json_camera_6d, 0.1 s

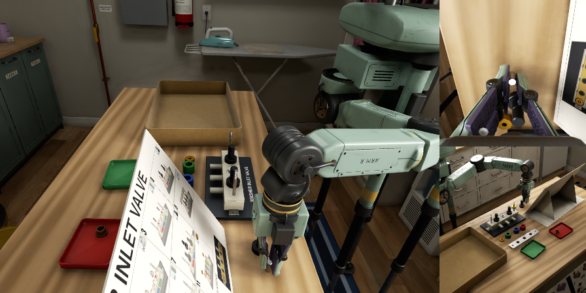R 96 221 551, -4 85 52, -100 -2 -4, 9. Base. Camera 1383, 4 -85 -52
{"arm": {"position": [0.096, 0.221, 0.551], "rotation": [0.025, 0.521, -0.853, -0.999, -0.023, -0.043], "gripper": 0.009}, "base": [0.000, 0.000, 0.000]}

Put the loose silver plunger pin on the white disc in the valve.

{"arm": {"position": [0.097, 0.221, 0.551], "rotation": [0.024, 0.521, -0.853, -0.999, -0.023, -0.042], "gripper": 0.007}, "base": [0.000, 0.000, 0.000]}
